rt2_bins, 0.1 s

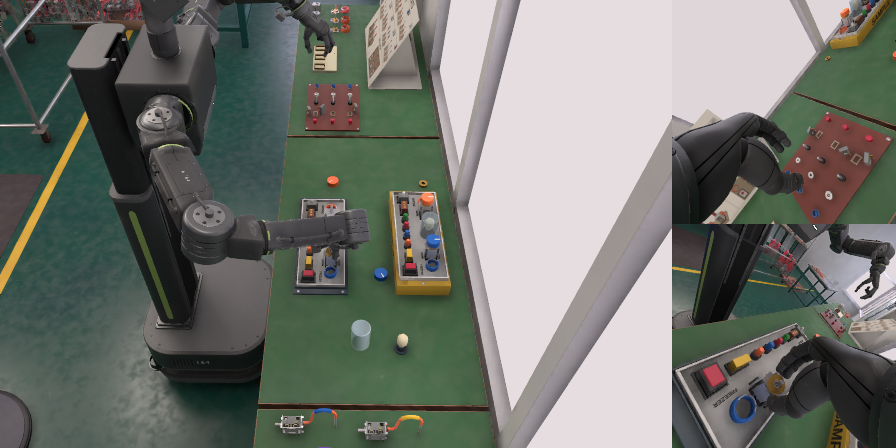R 442 -318 61, 0 1 -100, -33 94 1, 30, tips 12 18 104, 20 60 105, 6 60 105, -8 34 55, -18 33 50. L 393 359 191, 0 0 -100, -97 26 0, 36, tips 13 -15 105, 20 -64 106, 6 -64 105, -9 -34 55, -18 -33 50. Base. Camera 451 -1184 1090, 0 68 -74, 100 1 1

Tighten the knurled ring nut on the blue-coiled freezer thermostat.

0 128 128 128 128 128 128 162 128 128 128 128 128 128 128 128 128 128 128 128 128 128 128 128 128 128 128 128 128 139 128 128 128 128 128 128 128 128 128 128 128 128 128 128 128 128 128 128
